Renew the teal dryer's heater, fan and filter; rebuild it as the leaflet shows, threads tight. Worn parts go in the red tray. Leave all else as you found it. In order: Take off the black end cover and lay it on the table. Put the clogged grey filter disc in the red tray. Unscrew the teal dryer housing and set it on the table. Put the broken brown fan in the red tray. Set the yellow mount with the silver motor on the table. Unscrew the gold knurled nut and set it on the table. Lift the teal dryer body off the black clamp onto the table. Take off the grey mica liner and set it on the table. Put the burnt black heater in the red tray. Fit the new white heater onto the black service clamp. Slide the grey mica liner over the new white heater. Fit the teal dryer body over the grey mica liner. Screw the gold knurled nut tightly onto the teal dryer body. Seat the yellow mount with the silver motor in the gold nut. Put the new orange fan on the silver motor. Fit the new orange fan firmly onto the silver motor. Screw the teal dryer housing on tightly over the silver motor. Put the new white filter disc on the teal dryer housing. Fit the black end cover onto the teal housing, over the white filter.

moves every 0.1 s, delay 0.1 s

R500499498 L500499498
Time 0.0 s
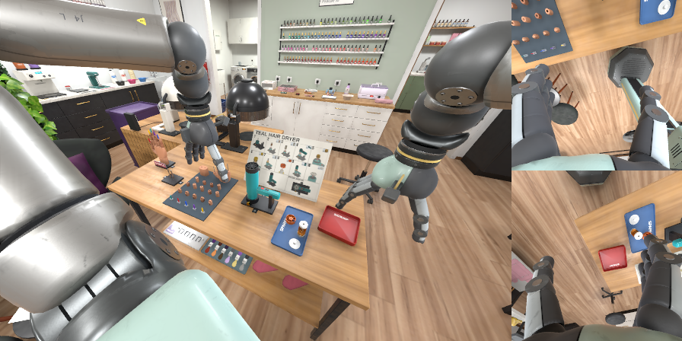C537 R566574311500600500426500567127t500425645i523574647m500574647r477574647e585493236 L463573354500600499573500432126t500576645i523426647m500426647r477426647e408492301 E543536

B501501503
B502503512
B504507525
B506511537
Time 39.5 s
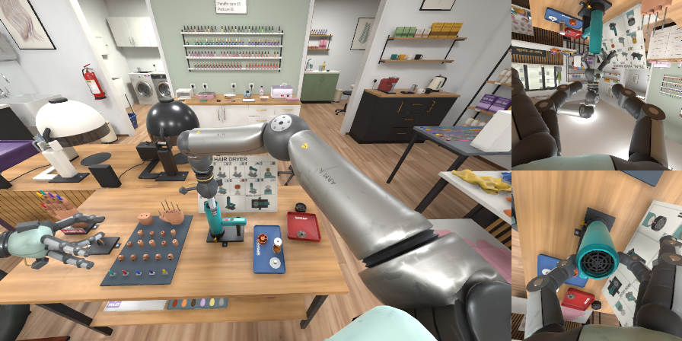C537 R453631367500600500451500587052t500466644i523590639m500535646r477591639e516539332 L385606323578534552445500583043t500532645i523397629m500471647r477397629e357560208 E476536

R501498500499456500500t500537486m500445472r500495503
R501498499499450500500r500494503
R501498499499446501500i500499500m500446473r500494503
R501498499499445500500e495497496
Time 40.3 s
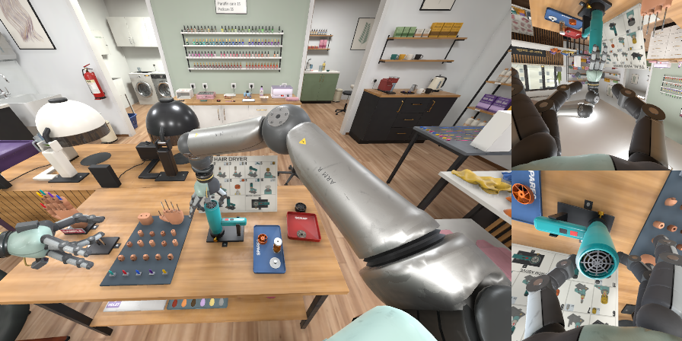C537 R453630367500600500410500457052t500465644i523583643m500535646r477579644e515533330 L385606322578534552445500583043t500532645i523397629m500471647r477397629e357560208 E476536

R501498498500445500500e495501498
R501498498500446500500t500537486i500497501m500445472e495502498
R501498498500445500500e495504499
R501498497499444500500
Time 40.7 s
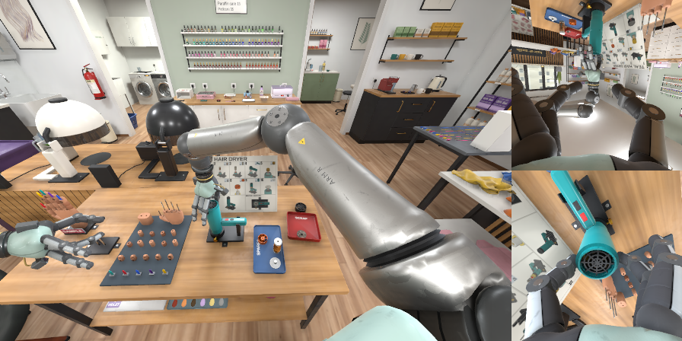C537 R453630367500600500460500408052t500465644i523579644m500535646r477578645e515533330 L385606322578534552445500583043t500532645i523397629m500471647r477397629e357560208 E476536

R501498497499444500500e494500497
R502499497500446500500e496503499
R502498497500445500500e498504500
R502498497499445500500e498505500
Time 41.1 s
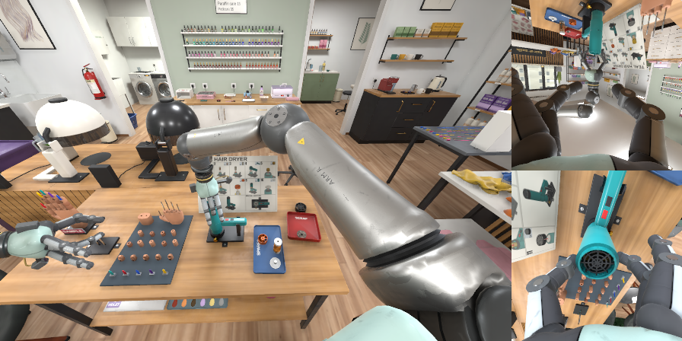C537 R453630367500600500549500413052t500465644i523578645m500535646r477578645e515533329 L385606322578534552445500583043t500532645i523397629m500471647r477397629e358560208 E476536

R502499498499445500500
R503498498499446500500e496501498
R503498498499444500500e497503499
R503499498499445500500e498504500
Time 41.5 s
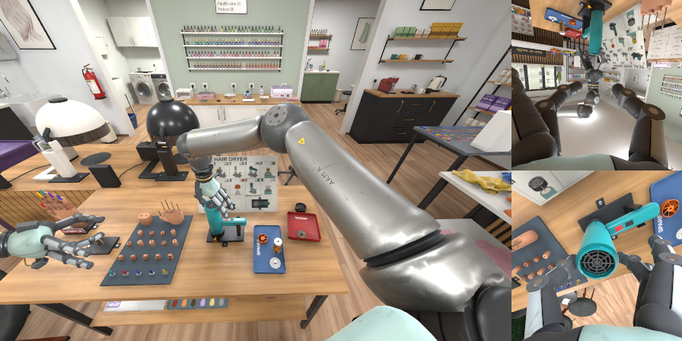C537 R453630367500600500597500477052t500465644i523578645m500535646r477578645e515532329 L385606322578534552445500583043t500532645i523397629m500471647r477397629e358560208 E476536

R503498498500445500500e496502499
R503498499500446500500e495501498
R503498499500446500500e495500498
R502498499500446500500
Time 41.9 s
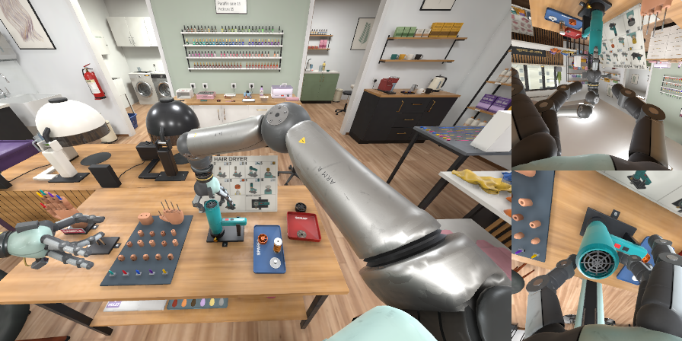C537 R453630367500600500583500555052t500466644i523578645m500535646r477578645e515532329 L385606322578534552445500583043t500532645i523397629m500471647r477397629e358560208 E476536

R502498499499455500500t500536486m500446473
R502498499500477500500
R502499500500493500500
hold
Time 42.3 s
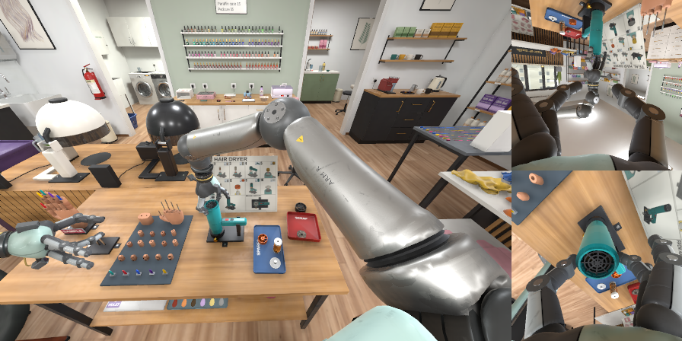C537 R453630367500600500545500589052t500466644i523578645m500535646r477578645e514530328 L385606322578534552445500583043t500532645i523397629m500471647r477397629e358560208 E476536

Rt500537486m500445472
Rt500521494m500466489
R502499499t500502500m500496500
Rt500499500m500500501
R502499499500499500500m500501500
Rt500500499
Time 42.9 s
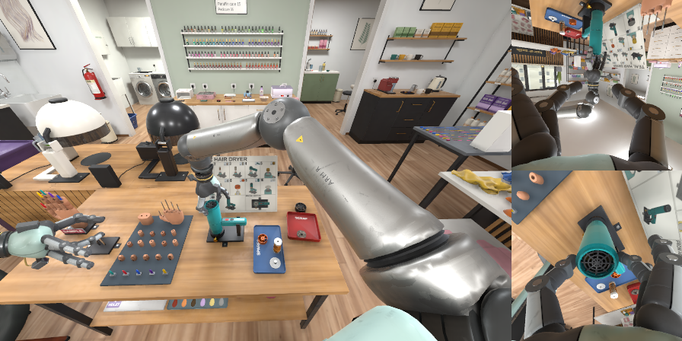C537 R453630367500600500545500589056t500463645i523578645m500537647r477578645e514530328 L385606323578534552445500583043t500532645i523397629m500471647r477397629e357560209 E476536

Rt500500499m500500499
Rt500497500m500503500
Rt500493501i500511494m500506500r500512494
R501499499500504501500t500492501i500514492m500506500r500514492
R501499499500512500500t500495500i500518489m500503500r500517490
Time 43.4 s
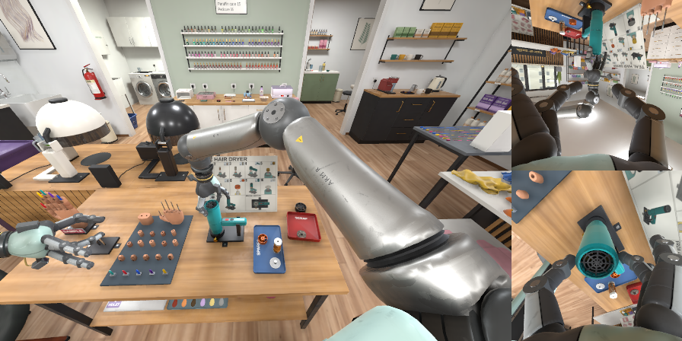C537 R453630367500600500545500589064t500459645i523583642m500541647r477583642e514530328 L385606323578534552445500583043t500532645i523397629m500471647r477397629e357560209 E476536

R502499500500519500500t500498500i500514491r500515490
R502499499501525500500i500511492r500511492
R502499499501531500500t500501500r500506495
R502499499500536500500r500503497
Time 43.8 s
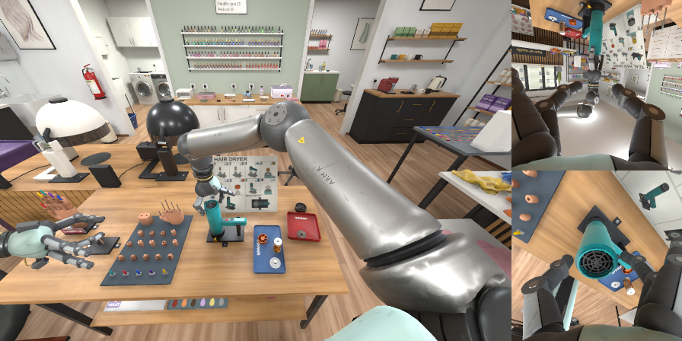C537 R453630367500600500566500575070t500455645i523599632m500543647r477599632e515531329 L385606323578534552445500583043t500532645i523397629m500471647r477397629e357560209 E476536

R502499499500541500500
R501500499500546500500i500501499
R501500499501549500500
R502499499501550500500
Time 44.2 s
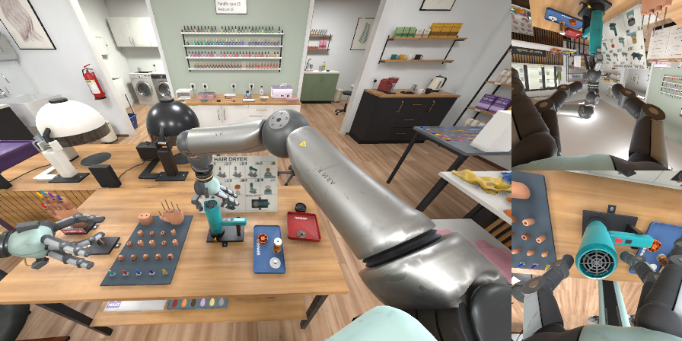C537 R453630367500600500599500514069t500456645i523602630m500543647r477602629e515536331 L385606323578534552445500583043t500532645i523397629m500471647r477397629e357560209 E476536

R502499498500550500500e497507500
R502499498500551500500e495501498
R501499498501551500500
R501499499501551500500e496503499
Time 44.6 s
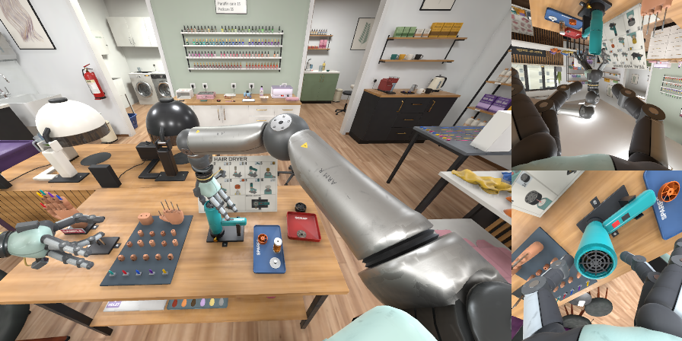C537 R453630367500600500587500450069t500456645i523602629m500543647r477602629e516538332 L385606322578534552445500583043t500532645i523397629m500471647r477397629e357560208 E476536

R502500499500551500500e495500498
R502499499500551500500e495501498
R502499499500550500500e497503499
R502499499501551500500e495500498
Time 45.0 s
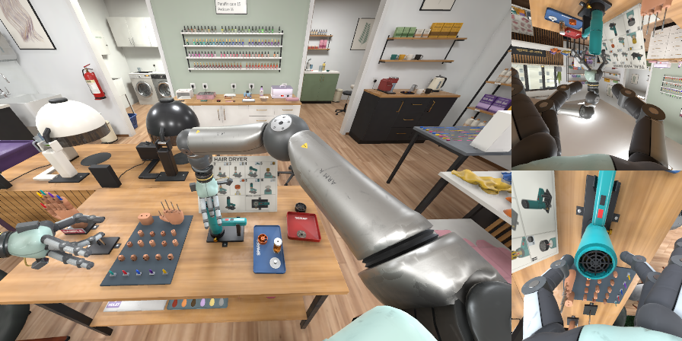C537 R453630367500600500519500402069t500456645i523602629m500543647r477602629e516538332 L385606323578534552445500583043t500532645i523397629m500471647r477397629e357560209 E476536

R501499499501550500500
R501499499500552500500e496505499
R502500499500551500500e495501498
R501499499501551500500e495500498
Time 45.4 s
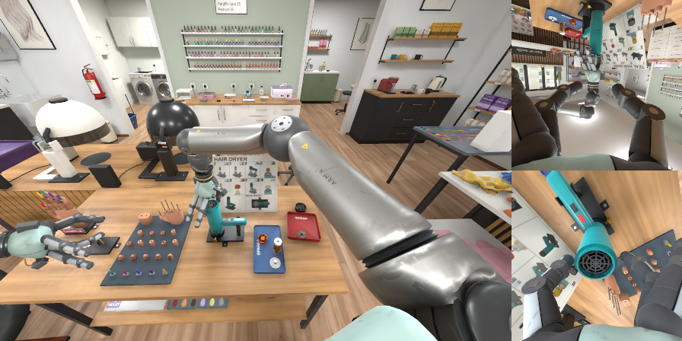C537 R453630367500600500446500416069t500456645i523602629m500543647r477602629e516539332 L385606323578534552445500583043t500532645i523397629m500471647r477397629e357560209 E476536

R502499499500541500500e496500498
R502499499500522500500
hold
hold
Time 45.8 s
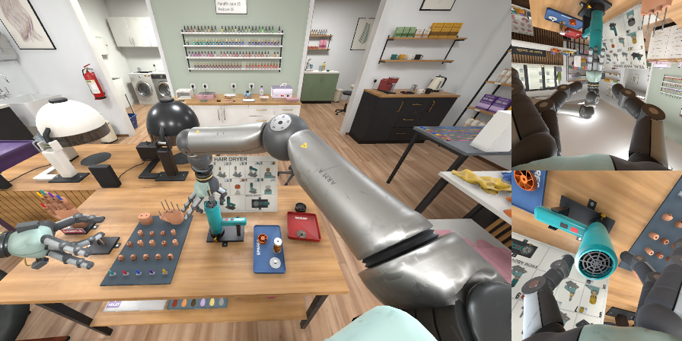C537 R452630367500600500413500450069t500456645i523602629m500543647r477602629e516538332 L385606323578534552445500583043t500532645i523397629m500471647r477397629e357560209 E476536

hold
Rt500503500m500497500
Rt500506500m500493500
Rt500510500m500490500
Rt500504500m500494500
Rt500519496i500496503m500472493r500496503
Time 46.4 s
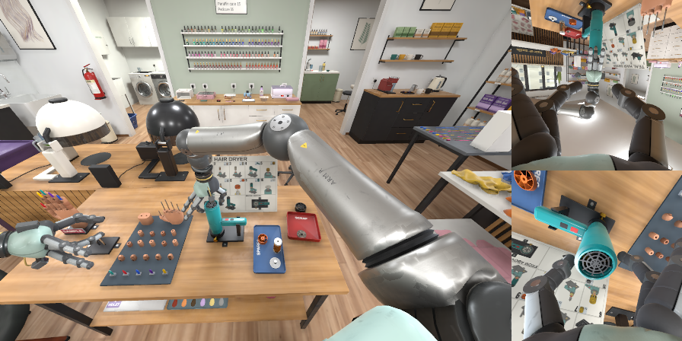C537 R452630367500600500413500450059t500461645i523602629m500537647r477602629e516538331 L385606323578534552445500583043t500532645i523397629m500471647r477397629e357560209 E476536

Rt500536488i500494505m500450477r500494505
Rt500548477i500494505m500437458r500494505
Rt500547478i500494505m500439460r500494505
R502499499500496500500i500494505m500440461r500494505
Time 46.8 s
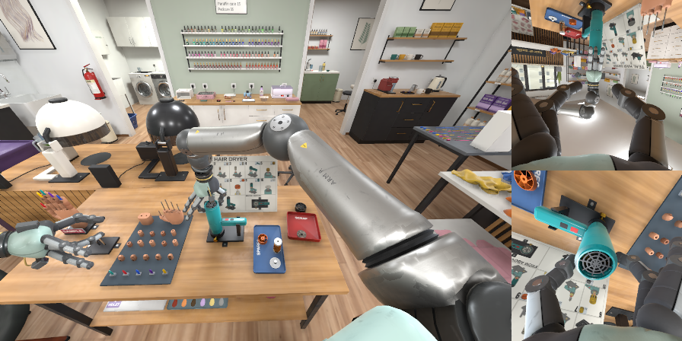C537 R453630367500600500413500450052t500464644i523598633m500533646r477598633e516538331 L385606323578534552445500583043t500532645i523397629m500471647r477397629e357560208 E476536

R501498499500489500500t500544481i500493505m500442465r500493505
R501498499500481500500t500541483i500493504m500443468r500493504
R501498499500475500500t500540484i500493504m500445470r500493504
R501498499500469500500t500539485i500493504m500446471r500493504
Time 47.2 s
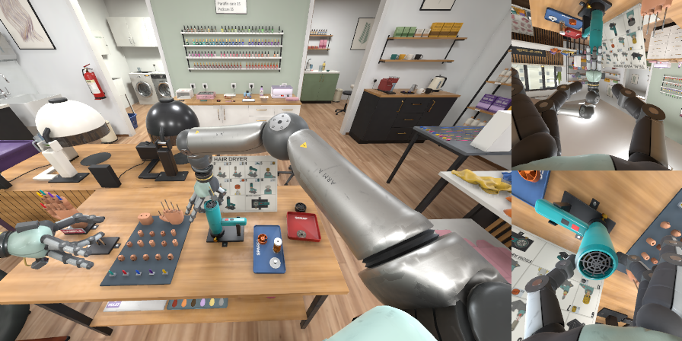C537 R453630367500600500422500437052t500464644i523590639m500533646r477590639e516537331 L385606322578534552445500583043t500532645i523397629m500471647r477397629e357560208 E476536

R501498499500464501500i500493504m500446472r500493504
R501498499500459501500i500493504m500447472r500493504
R502498499500455500500
R501498498500451500500t500538486r500496502e495498497
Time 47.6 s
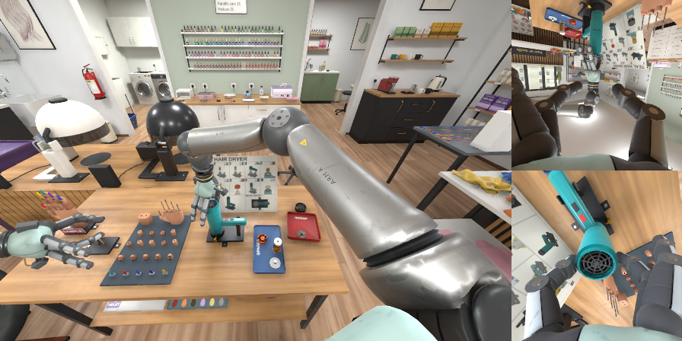C537 R453630367500600500465500406052t500464644i523582643m500534646r477582643e515534330 L385606322578534552445500583043t500532645i523397629m500471647r477397629e357560208 E476536

R501498498500449500500
R502498498499449500500e495501498
R502498498499449500500e497505500
R501498498499449501500e498504500
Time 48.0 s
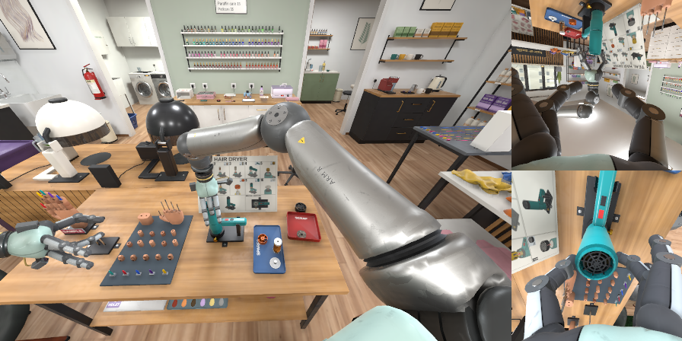C537 R453630367500600500529500404052t500464644i523579645m500533646r477578645e515532329 L385606322578534552445500583043t500532645i523397629m500471647r477397629e357560208 E476536

R502498498500450501500e496501499
R502498498500449500500e495502498
R502498498499449500500e494502498
R502498498499449500500e496503499
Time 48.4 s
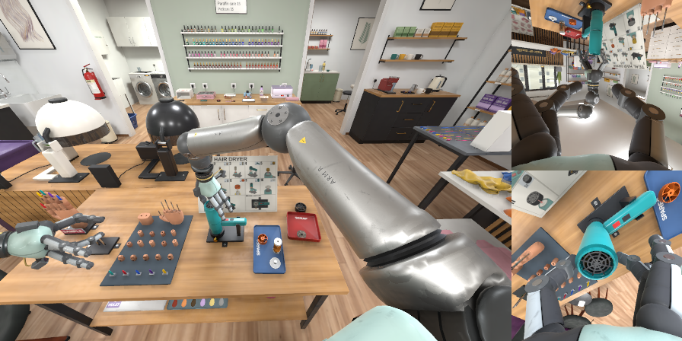C537 R453630367500600500591500459052t500464644i523579645m500534646r477578645e515532329 L385606322578534552445500583043t500532645i523397629m500471647r477397629e357560208 E476536

R502498498500450500500e496503499
R502498498500450500500e496503499
R502498499499450500500e495502498
R502498499499449500500
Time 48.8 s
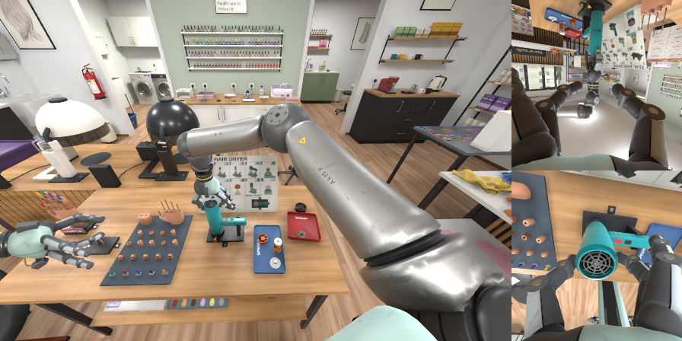C537 R453630367500600500594500533052t500464644i523579645m500534646r477578645e515532329 L385606322578534552445500583043t500532645i523397629m500471647r477397629e357560208 E476536

R502498499500449500500
R502498499500458500500
R502498499500478500500
hold
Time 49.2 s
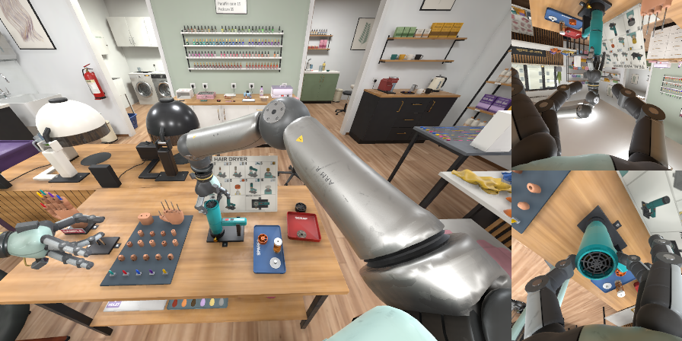C537 R453630367500600500550500587052t500464644i523579645m500534646r477578645e514529328 L385606322578534552445500583043t500532645i523397629m500471647r477397629e358560208 E476536

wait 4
R502497499
hold
hold
Rt500522495m500467490
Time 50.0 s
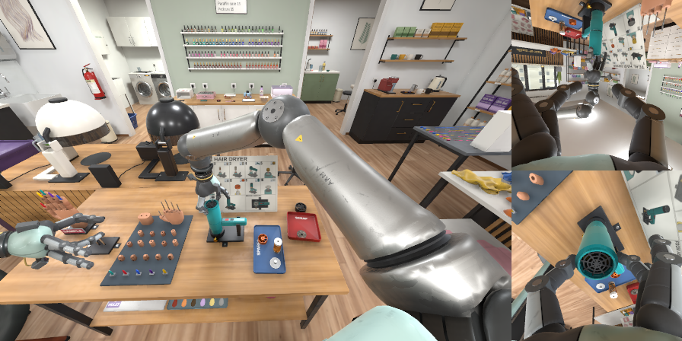C537 R453630367501600500545500589052t500464644i523579645m500534646r477578645e514529327 L385606322578534552445500583043t500532645i523397629m500471647r477397629e358560208 E476536

Rt500502500m500496500
R502498499t500499500m500500501
Rm500500499
Rt500500499m500500499
Rt500500499m500500499
R501499499500499500500t500497500m500503500
R501499499500501500500t500493500i500511494m500507500r500512494
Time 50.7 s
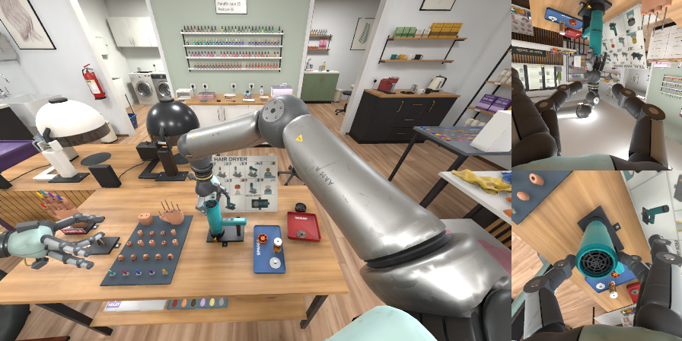C537 R453629367501600500545499589058t500461644i523579645m500536646r477578645e513528327 L385606323578534552445500583043t500532645i523397629m500471647r477397629e357560209 E476536

R502499499500508501500t500493501i500514492r500518489
R502499498500516501500t500497501i500514492m500504500r500517489
R502499498500523500500i500511492m500501500r500513490
R502499499500529500500i500508494r500509493
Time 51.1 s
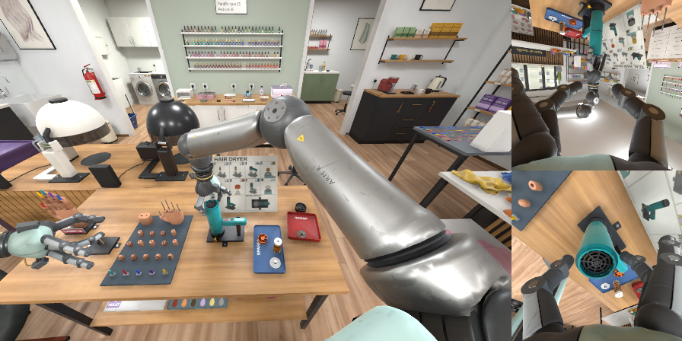C537 R453629367500600500555500584069t500456645i523592638m500542646r477593637e514529328 L385606323578534552445500583043t500532645i523397629m500471647r477397629e357560209 E476536

R502499499500534500500i500508493
R502500499500539500500
R502499499500543500500i500504496r500501499
R502499499500548499500i500504496
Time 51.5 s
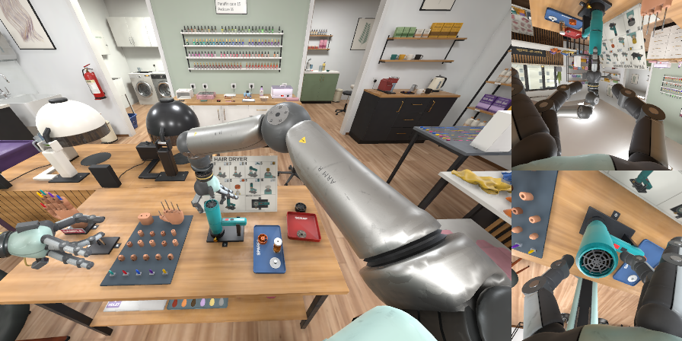C537 R453629367500600500588500547069t500456645i523599632m500542646r477602630e515533330 L385606323578534552445500583043t500532645i523397629m500471647r477397629e357560209 E476536

R502499499501550499500
R501500498501550500500i500502498
R502499499501551500500r500502498e499508501
R502499499500551500500e497503499
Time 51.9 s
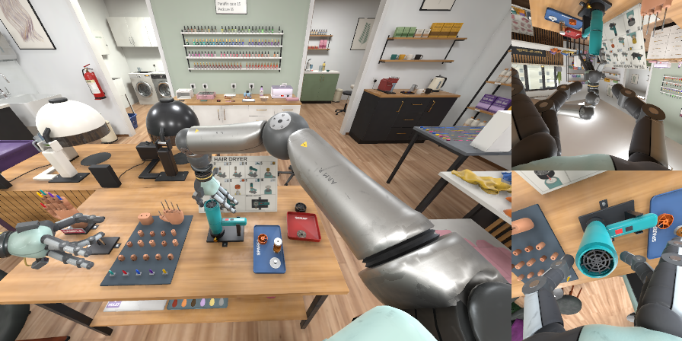C537 R453629367500600500597500475069t500456645i523599633m500542646r477601631e516538332 L385606323578534552445500583043t500532645i523397629m500471647r477397629e358560209 E476536

R501499498500551500500e496500498
R501499498500551500500i500505495e495501498
R501499499501551500500e495501498
R502499500501550500500e495500498
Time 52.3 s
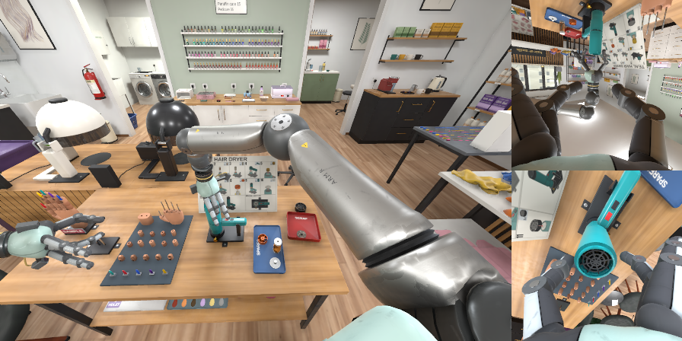C537 R453629367500600499552500415069t500456645i523597634m500542646r477601631e516538332 L385606323578534552445500583043t500532645i523397629m500471647r477397629e357560209 E476536

R502499499500550500500
R502499499500551500500e496503499
R502500499500551500500e495500498
R501499499501550500500
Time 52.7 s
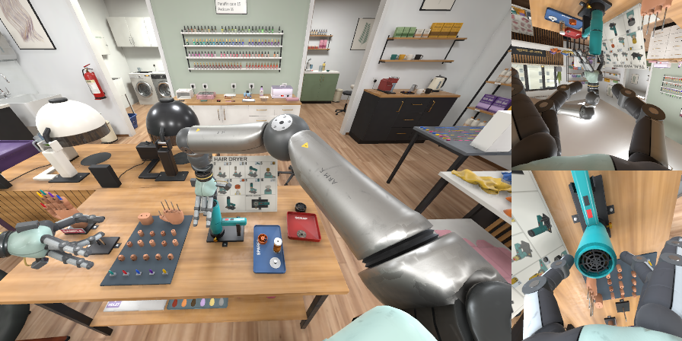C537 R453629367500600500479499402069t500456645i523598633m500542646r477601631e516538332 L385606323578534552445500583043t500532645i523397629m500471647r477397629e357560209 E476536

R501499499501551500500e496503499
R502500499500547500500e495497497
R502499499500530500500
R502499499500511500500
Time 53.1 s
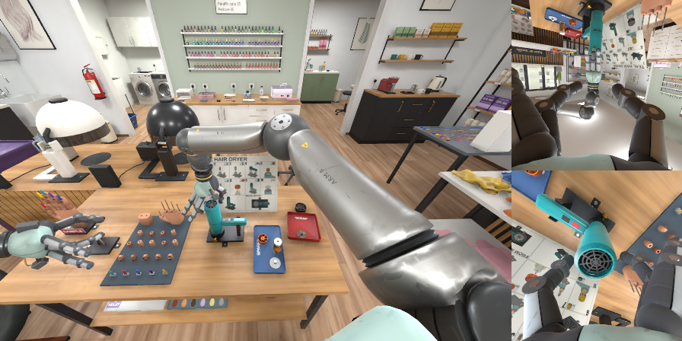C537 R452629367500600500418500442069t500456645i523598633m500542646r477601631e516538331 L385606323578534552445500583043t500532645i523397629m500471647r477397629e357560209 E476536

R502499499500502500500
hold
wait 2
R501500499
hold
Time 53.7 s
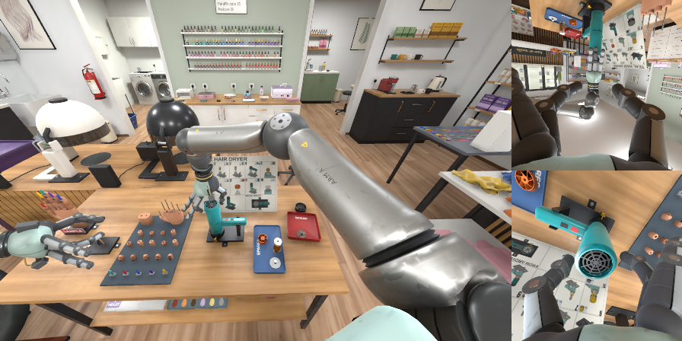C537 R453629367500600500413500450069t500456645i523598633m500542646r477601631e516537331 L385606323578534552445500583043t500532645i523397629m500471647r477397629e357560209 E476536

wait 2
Rt500503500m500496500r500502498
Rt500507500m500493500
Rt500510500m500490500
Rt500505499i500504496m500492499r500502498
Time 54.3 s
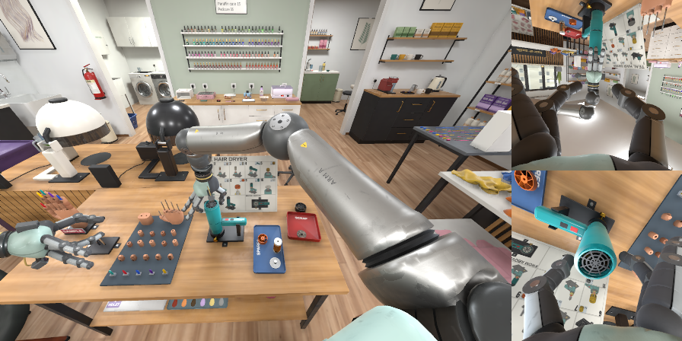C537 R452629367500600500413500450066t500457645i523598633m500541647r477601631e516538331 L385606323578534552445500583043t500532645i523397629m500471647r477397629e357560209 E476536

Rt500520496i500502498m500470492r500499500
Rt500537487i500499500m500449475r500497502
Rt500548478i500497502m500438459r500495504
Rt500547478i500496503m500440460r500496503
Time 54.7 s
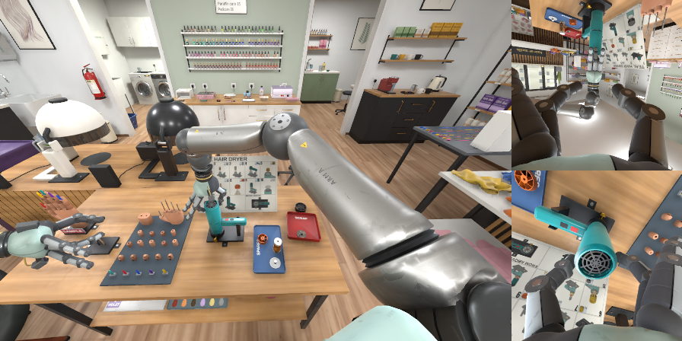C537 R452629367500600500413500450053t500463645i523596635m500533646r477597634e516538331 L385606323578534552445500583043t500532645i523397629m500471647r477397629e357560208 E476536

R502499498500496500500t500548478i500497502m500440461r500497502
R501499498500488500500t500545480i500499501m500441464r500498502
R501498498500480500500t500543482m500443467
R501498498500474500500t500542483i500501499m500444469
